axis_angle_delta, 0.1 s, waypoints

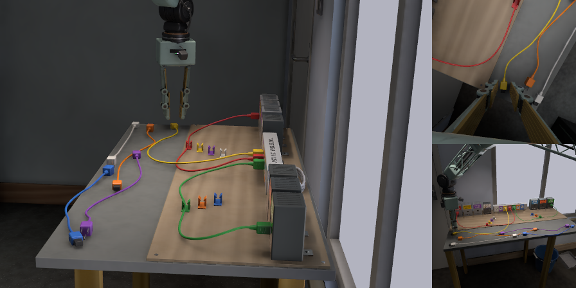R 499 902 863, -1 3 -100, -96 -29 0, 36. Base. Camera 729 -1161 1330, -4 96 -27, 100 5 3

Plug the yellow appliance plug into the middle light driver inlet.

position: 0.1 -0.1 -1.7; rotation: -0.20 0.84 -0.51 0.4; gripper: 3.6
base: 0.0 0.0 0.0
